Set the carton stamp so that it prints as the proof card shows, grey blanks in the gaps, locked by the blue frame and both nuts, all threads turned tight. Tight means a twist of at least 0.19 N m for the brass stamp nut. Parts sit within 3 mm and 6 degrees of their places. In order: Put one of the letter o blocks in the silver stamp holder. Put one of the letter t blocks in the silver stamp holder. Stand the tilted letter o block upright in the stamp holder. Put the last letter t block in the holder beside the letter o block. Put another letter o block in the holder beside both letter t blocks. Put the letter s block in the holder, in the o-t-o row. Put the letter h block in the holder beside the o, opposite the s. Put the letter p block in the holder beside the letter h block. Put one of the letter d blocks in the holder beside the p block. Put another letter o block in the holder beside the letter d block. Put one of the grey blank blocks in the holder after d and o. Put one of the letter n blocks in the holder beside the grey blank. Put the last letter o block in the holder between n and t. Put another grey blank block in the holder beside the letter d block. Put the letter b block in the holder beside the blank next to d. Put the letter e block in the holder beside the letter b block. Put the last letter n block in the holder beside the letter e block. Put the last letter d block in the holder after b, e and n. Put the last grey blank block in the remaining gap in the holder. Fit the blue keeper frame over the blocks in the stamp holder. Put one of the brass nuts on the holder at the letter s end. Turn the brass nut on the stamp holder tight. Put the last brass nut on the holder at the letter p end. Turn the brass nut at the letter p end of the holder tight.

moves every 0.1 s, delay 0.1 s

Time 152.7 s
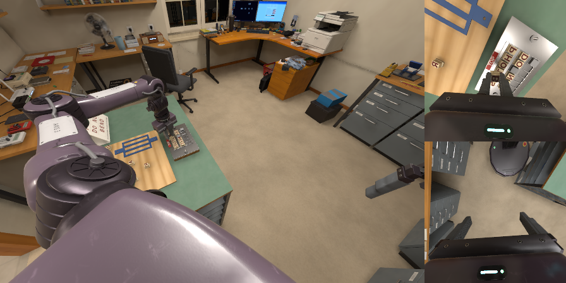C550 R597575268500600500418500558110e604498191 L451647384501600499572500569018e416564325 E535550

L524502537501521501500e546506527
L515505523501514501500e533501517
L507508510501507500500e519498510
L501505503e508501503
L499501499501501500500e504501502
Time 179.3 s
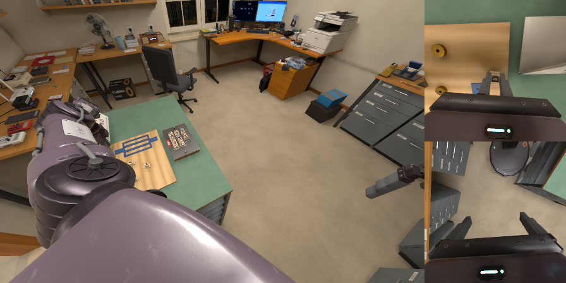C550 R598575268500600500418500558110e604498191 L358663373500600500463500593018e409565319 E535550

L502476499
L506469498500497500500
L516470498500493500500
L533480499500487500500
L547491501500481499500
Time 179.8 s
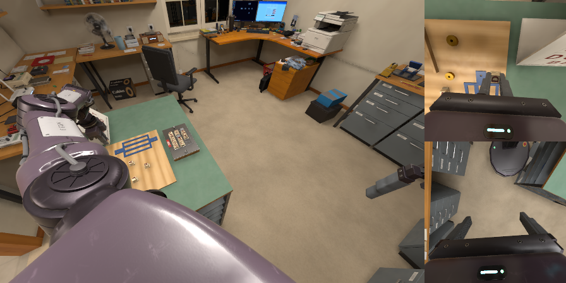C550 R598575267500600500418500558110e604498191 L365650374500600500453500588018e403556313 E535550

L556496504500476500500
L561498505500474500500
L564499506500473499500
L565499505500472499500
L565498505500472499500
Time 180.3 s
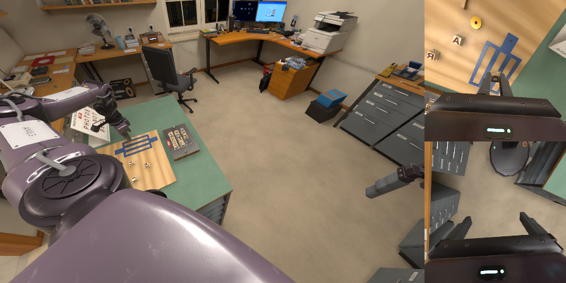C550 R598575268500600500418500558110e604498191 L398649377500600500417500556018e399553307 E535550

L564498504500472499500
L563498504500472499500
L563498505500472500500
L563498505500472500500
L564498506500472499500
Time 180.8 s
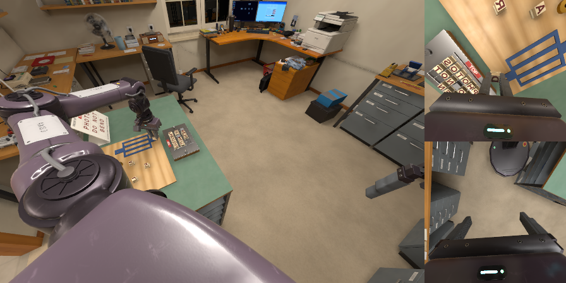C550 R597575268500600500418500558110e604498191 L433648380499600500400499507018e405555316 E535550

Re499499502 L563498505500473499500e527502527
L561498504500473500500e530501527
L555498504500475500500e530502523
L546500503500479499500e528504521
L532504502500486499500
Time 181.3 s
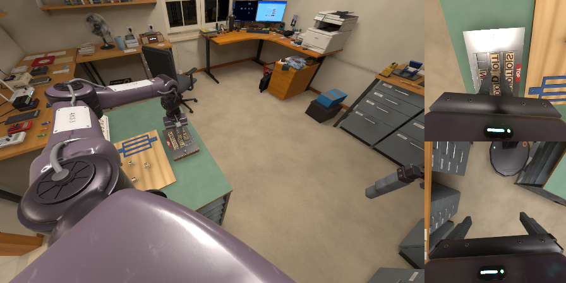C550 R597575267500600500418500558110e603498191 L462648383500600500407500464018e417556327 E535550

L517508500500492500500
L506506499
hold
hold
hold
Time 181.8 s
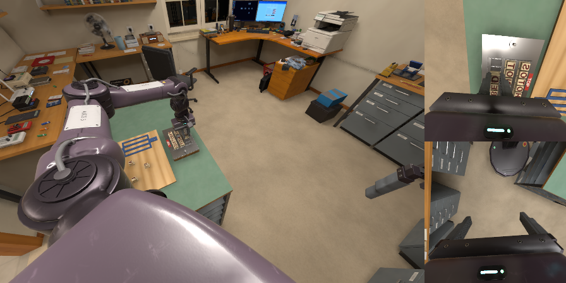C550 R597575267500600500418500558110e603498191 L468651384500600500411500454018e423558331 E535550

hold
hold
hold
L499500498
hold
hold
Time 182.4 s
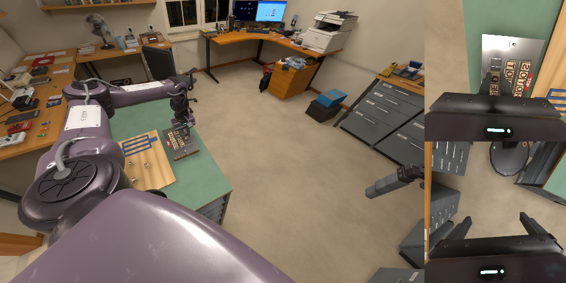C550 R597575267500600500418500558110e603498191 L468651384500600500411500454018e423558331 E535550

L500498499
hold
hold
L501502498
L501506498501499500500
L500509498
